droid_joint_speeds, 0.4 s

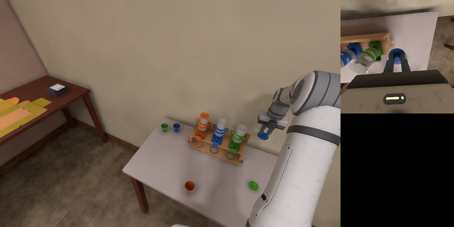R joints 20 39 88 0 54 -4, 623 -205 263, -1 0 -100, -27 -96 0, 18. Torso joints 576. Base. Camera 7 166 856, 75 14 -65, 19 -98 0

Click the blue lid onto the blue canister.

[-0.32, -0.16, -0.08, 0.00, 0.25, 0.32, 1.00, 0.000, 0.000, 0.000, 0.000]
